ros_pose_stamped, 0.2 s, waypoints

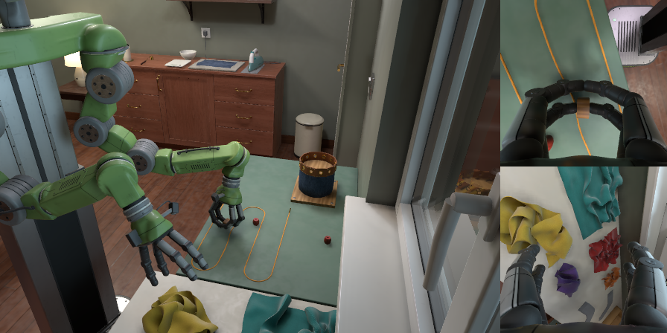R 559 -81 1028, 57 0 -82, 82 0 57, 126, tips 18 -74 147, 18 74 147, -18 74 147, -18 -74 147. L 394 309 827, -1 -30 -95, -100 4 0, 0, tips 18 6 132, 18 -5 133, -18 -15 130, -18 14 130. Base. Camera 1019 -508 1638, -47 74 -49, 85 53 0
right_pose: {position: {x: 0.5593, y: -0.0814, z: 1.0280}, orientation: {x: 0.675, y: 0.674, z: 0.212, w: 0.212}}
right_gripper: {position: 0.1261}
right_thumb: {thumb_x: 0.0184, thumb_y: -0.0740, thumb_z: 0.1466}
right_index: {index_x: 0.0184, index_y: 0.0739, index_z: 0.1466}
right_middle: {middle_x: -0.0184, middle_y: 0.0739, middle_z: 0.1466}
right_ring: {ring_x: -0.0184, ring_y: -0.0739, ring_z: 0.1466}
left_pose: {position: {x: 0.3943, y: 0.3091, z: 0.8267}, orientation: {x: 0.683, y: -0.715, z: 0.107, w: 0.109}}
left_gripper: {position: 0.0000}
left_thumb: {thumb_x: 0.0184, thumb_y: 0.0057, thumb_z: 0.1320}
left_index: {index_x: 0.0184, index_y: -0.0048, index_z: 0.1327}
left_middle: {middle_x: -0.0184, middle_y: -0.0148, middle_z: 0.1303}
left_ring: {ring_x: -0.0184, ring_y: 0.0144, ring_z: 0.1304}
base: {forward: 0.0000, left: 0.0000, turn_left: 0.000}

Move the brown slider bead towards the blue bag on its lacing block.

right_pose: {position: {x: 0.5594, y: -0.0814, z: 1.0279}, orientation: {x: 0.675, y: 0.674, z: 0.211, w: 0.212}}
right_thumb: {thumb_x: 0.0184, thumb_y: -0.0738, thumb_z: 0.1467}
right_index: {index_x: 0.0184, index_y: 0.0736, index_z: 0.1467}
right_middle: {middle_x: -0.0184, middle_y: 0.0736, middle_z: 0.1467}
right_ring: {ring_x: -0.0184, ring_y: -0.0736, ring_z: 0.1467}
left_pose: {position: {x: 0.3950, y: 0.3369, z: 0.8409}, orientation: {x: 0.745, y: -0.653, z: 0.095, w: 0.096}}
left_thumb: {thumb_x: 0.0184, thumb_y: -0.0015, thumb_z: 0.1272}
left_index: {index_x: 0.0184, index_y: 0.0080, index_z: 0.1247}
left_middle: {middle_x: -0.0184, middle_y: -0.0062, middle_z: 0.1266}
left_ring: {ring_x: -0.0184, ring_y: 0.0057, ring_z: 0.1261}
base: {forward: -0.0001, left: 0.0000, turn_left: 0.000}
